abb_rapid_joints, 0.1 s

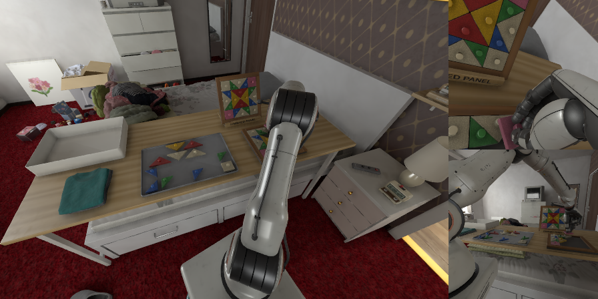R joints 49 38 79 1 27 -16, 593 -560 90, 4 -1 -100, 70 -71 3, 6, tips 21 52 177, 34 80 178, 9 79 179, -14 59 85, -31 57 77. Torso joints 460. Base. Camera 11 113 728, 60 -35 -72, -50 -86 0
MoveAbsJ [49.0,38.3,79.4,0.8,27.4,-16.1], vmax, fine, tool0;
g_MoveTo 6.0;
Set_thumb [21.4,52.2,176.7];
Set_index [33.7,79.8,178.3];
Set_middle [9.1,79.2,178.6];
Set_ring [-13.9,58.5,85.4];
Set_little [-30.7,57.5,77.3];
Set_torso [460.0];
Set_base [0.0,0.0,0.0];

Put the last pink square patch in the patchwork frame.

MoveAbsJ [49.9,43.9,71.6,-10.5,28.8,-2.3], vmax, fine, tool0;
g_MoveTo 0.0;
Set_thumb [21.4,56.9,175.5];
Set_index [33.9,78.1,177.8];
Set_middle [8.3,76.0,177.1];
Set_ring [-14.0,58.6,85.4];
Set_little [-29.5,57.3,76.6];
Set_base [-0.1,0.0,0.0];
